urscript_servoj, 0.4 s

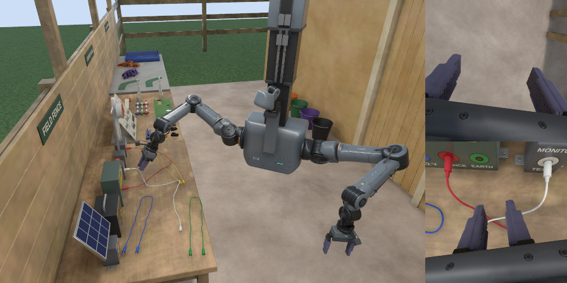R joints 61 124 -67 115 -58 -10 -52, 286 -709 122, 37 -41 -84, -67 -74 6, 28. L joints -28 111 15 124 -60 4 -24, 395 402 23, 14 -6 -99, 37 -92 11, 94. Torso joints 327. Base. Camera 1463 249 1127, -80 -34 -50, -39 92 0
servoj([1.0619, 2.1570, -1.1708, 2.0077, -1.0053, -0.1758, -0.9109]) # right
rq_move(178) # right
servoj([-0.4960, 1.9326, 0.2694, 2.1559, -1.0413, 0.0711, -0.4208]) # left
rq_move(0) # left
set_torso([0.327])
set_base([0.000, 0.000, 0.0000])

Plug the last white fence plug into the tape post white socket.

servoj([1.0769, 2.1291, -1.1579, 2.1310, -0.9305, -0.1261, -1.0515]) # right
servoj([-0.4948, 1.9321, 0.2692, 2.1561, -1.0418, 0.0717, -0.4211]) # left
set_base([0.000, 0.000, -0.0001])
